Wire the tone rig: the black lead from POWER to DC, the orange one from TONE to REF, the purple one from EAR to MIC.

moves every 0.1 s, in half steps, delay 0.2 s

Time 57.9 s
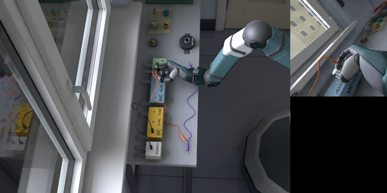C561 R480924512409507459459503591000t519537605i520555607m507545563e573841499

R497506501
R503506499
R503506499
R503508499
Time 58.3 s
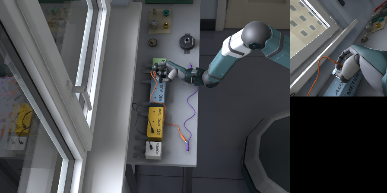C561 R479925512409507459459503591000t519537606i520555607m507545563e572843499

hold
Rt502511495
R503504499
hold
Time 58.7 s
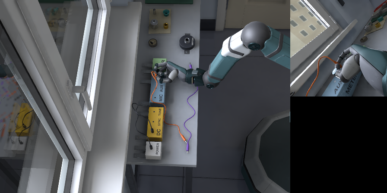C561 R479926512409507459459502591000t519537606i520555607m507545563e572843499

hold
R502502501504500491500
R504502502508500482500
R506502501512498479500
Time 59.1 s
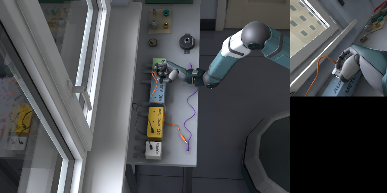C561 R479926512409508459459502591000t519537606i520555607m507545563e572842499

R505502502512498477500
R504502502512498477500
R504504500512496477500
R502504501511496476500
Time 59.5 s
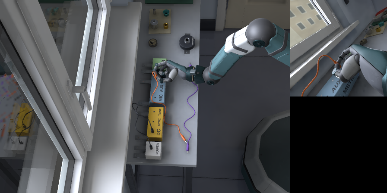C561 R480926512412525460458501591000t520536606i520555607m507545563e577836498

R504504502511496476500
R504504502510494478500
R503506499509494480500
R503506499506496487500
